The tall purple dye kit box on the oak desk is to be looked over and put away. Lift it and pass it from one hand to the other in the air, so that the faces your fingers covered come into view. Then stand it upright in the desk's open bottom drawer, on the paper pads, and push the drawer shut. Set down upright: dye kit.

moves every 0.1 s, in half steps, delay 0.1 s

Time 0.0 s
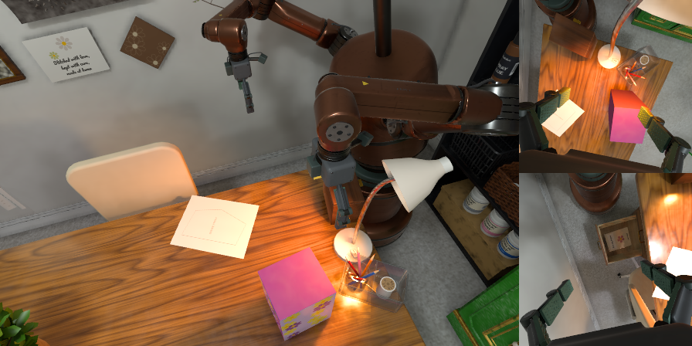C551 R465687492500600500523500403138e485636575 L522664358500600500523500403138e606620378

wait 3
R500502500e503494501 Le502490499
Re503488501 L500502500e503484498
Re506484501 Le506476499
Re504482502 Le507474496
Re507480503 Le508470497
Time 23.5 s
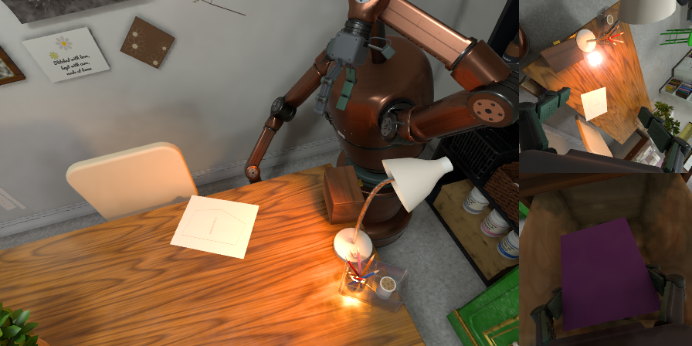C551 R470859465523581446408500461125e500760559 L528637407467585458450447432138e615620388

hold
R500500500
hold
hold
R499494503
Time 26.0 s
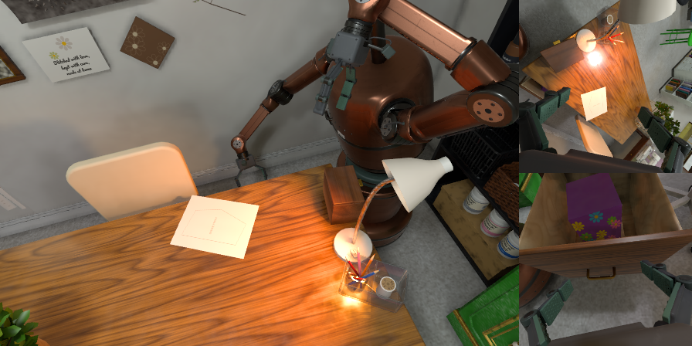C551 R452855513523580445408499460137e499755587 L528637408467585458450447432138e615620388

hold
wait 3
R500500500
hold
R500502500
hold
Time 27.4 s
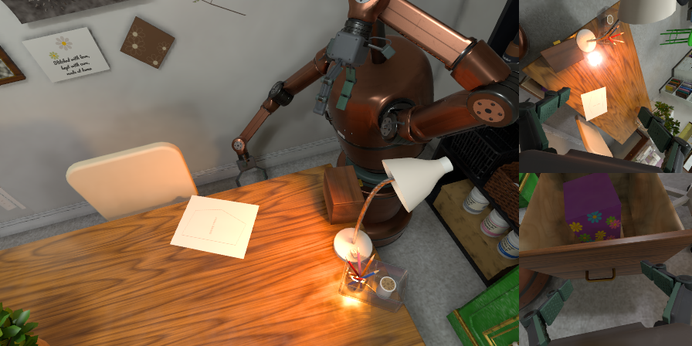C551 R453856510522580444407499463137e500756586 L528637408467585458450447432138e615620388

R538500409489522497500
R545498394485522498500
R552498383482522497500
R552498383483520496500
R546496384483522496500
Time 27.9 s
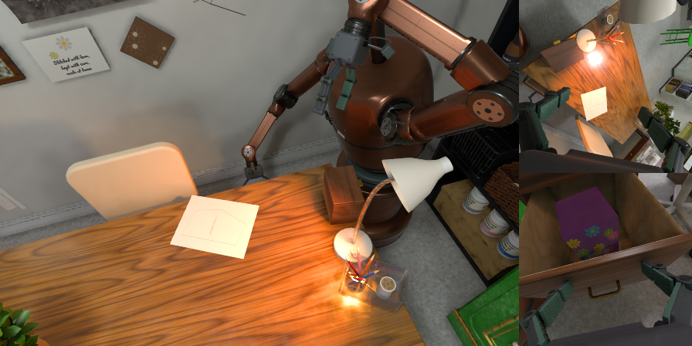C551 R460857491512574434402498479137e506762585 L528637408467585458450447432138e615620388

R542496385485524498500
R539496384485524498500
R535496382486524497500
R532496381486524497500
R530494381486522497500
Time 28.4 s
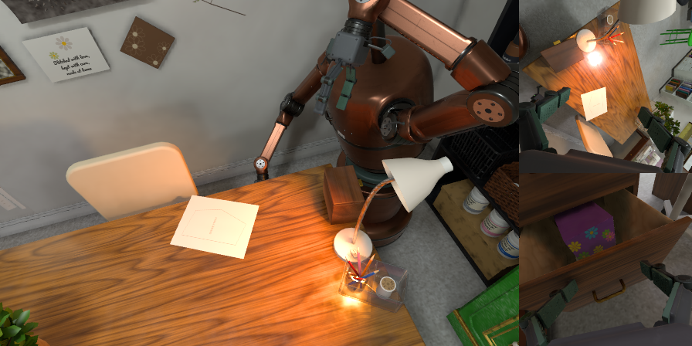C551 R469857467502566425400499496136e514770576 L528637408467585458450447432138e615620388

R530494381489520497500
R528496382492516498500
R528496389494512499500
R524496398
R518496416499504498500
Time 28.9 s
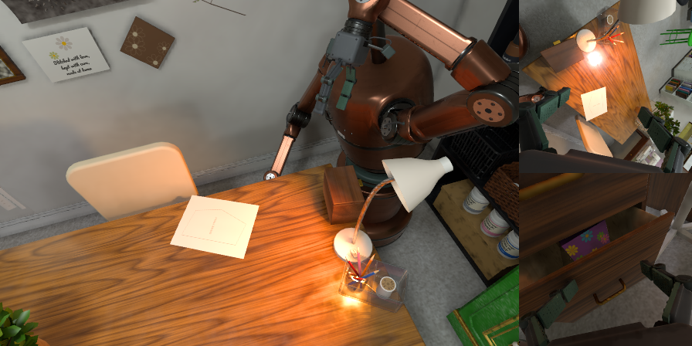C551 R475857442493560420400500509136e520775558 L528636408467585458450447432138e615619388

R515496429
R511496449
R508498464
R504498479
R503498489
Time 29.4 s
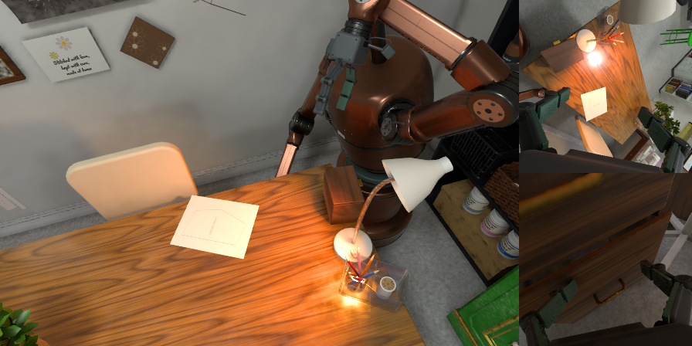C551 R478856428493560420400501510136e522774545 L528637408467585458450447432138e615619388

hold
hold
hold
R501498494
hold
R502498492
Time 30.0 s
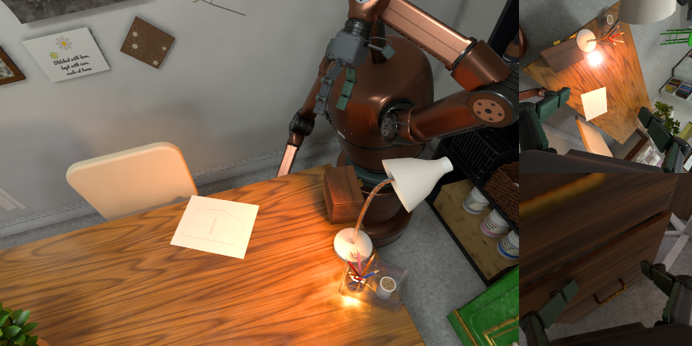C551 R478856427493560420400501510136e522773544 L528637408467585458450447432138e615620388

hold
R502498492
R502498492
R502498492
hold
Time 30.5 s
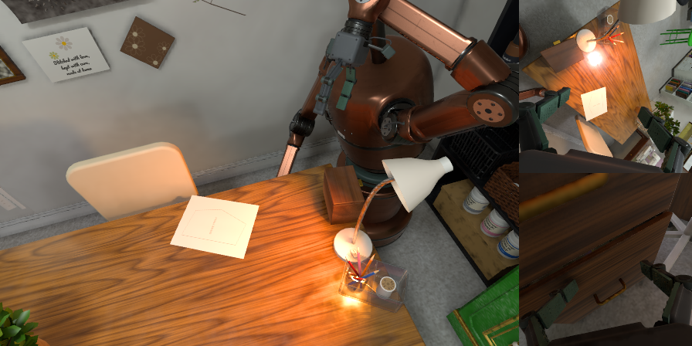C551 R479856426493560420400501510136e522773543 L528637408467585458450447432138e615620388

R500498493
R502498492
R501498490
R501498490
R501498490
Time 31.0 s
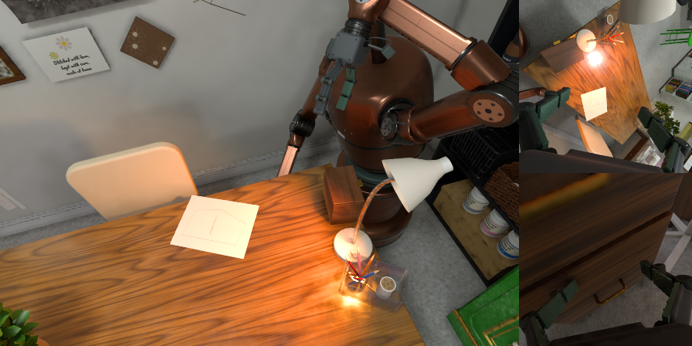C551 R479856425493560420400501510136e523773542 L528637408467585458450447432138e615620388

R503498489
R503498489
R503498489
R503498489
R502498487
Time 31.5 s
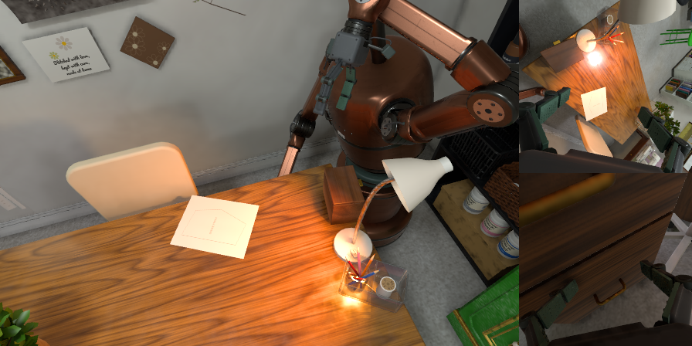C551 R479856423493560420400501510136e523773541 L528637408467585458450447432138e615620388

R502498487
R501498486
R500498500500502500500
R498498501
hold
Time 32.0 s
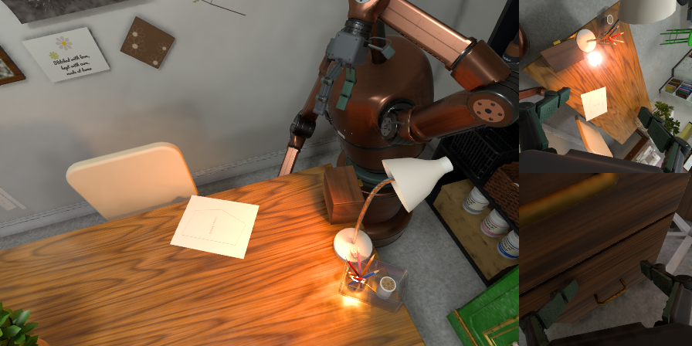C551 R480856423494560420400501509136e523773539 L528637408467585458450447432138e615620388

hold
hold
hold
R494494518500502500500
R488488538
R481482568
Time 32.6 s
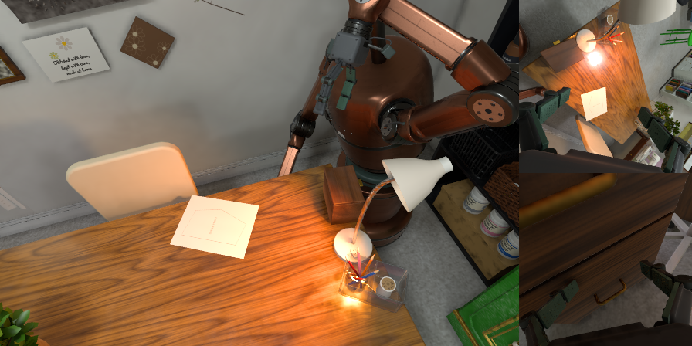C551 R479856423493560420400501510136e523773541 L528637407467585458450447432138e615620388

R480480585
R479478591
R480478583
R483482567
R488486550
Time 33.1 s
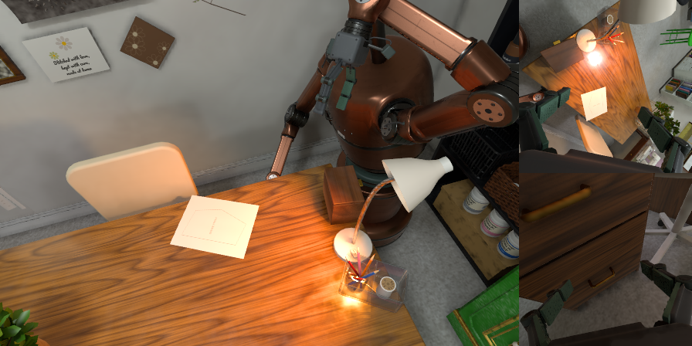C551 R475852440492560421401501511137e516772562 L528637408467585458450447432138e615620388

R495492529
hold
hold
hold
R500500500
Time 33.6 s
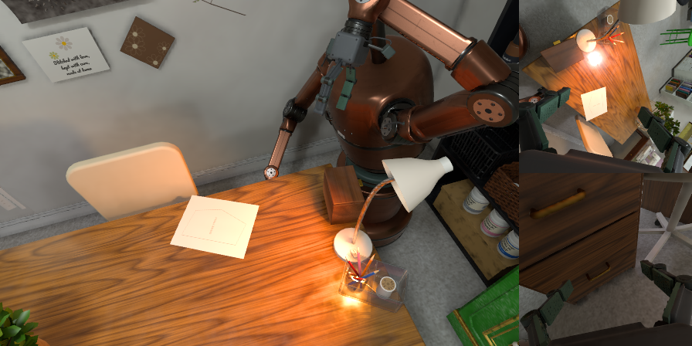C551 R474850447492560420401501510137e515772568 L528637408467585458450447432138e615620388

hold
hold
hold
hold
hold
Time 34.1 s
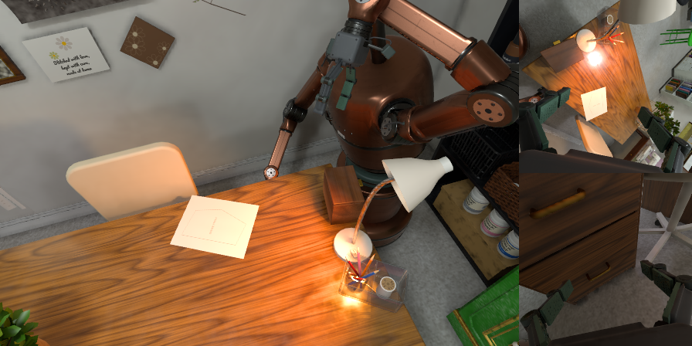C551 R474850447492560420401501510137e516772568 L528637408467585458450447432138e615619388

hold
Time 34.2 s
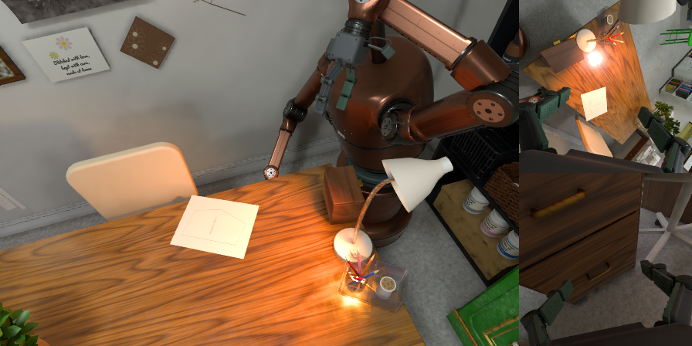C551 R474850447492560420401501510137e516772568 L528637408467585458450447432138e615619388

hold
hold
hold
hold
hold
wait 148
done
